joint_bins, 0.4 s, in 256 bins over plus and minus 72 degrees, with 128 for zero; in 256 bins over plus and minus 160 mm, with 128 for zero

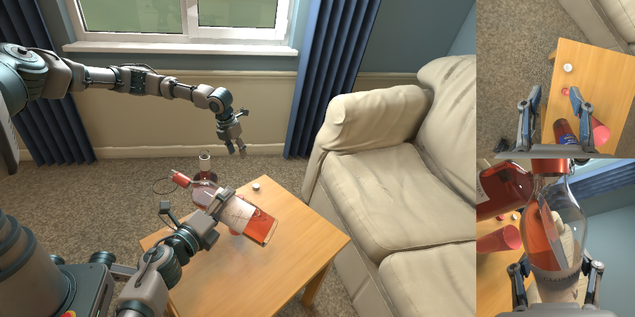R joints 66 35 -88 108 -53 -24 -147, 548 58 722, 62 79 -3, 21 -13 97, 72. L joints 70 57 -62 93 61 -75 75, 611 371 653, 30 3 -95, 64 -74 18, 52. Torso joints 163. Camera 518 -371 1174, 10 80 -59, 99 -10 4

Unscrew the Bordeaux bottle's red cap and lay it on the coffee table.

128 128 128 128 128 128 128 166 128 131 129 131 128 129 128 137 128
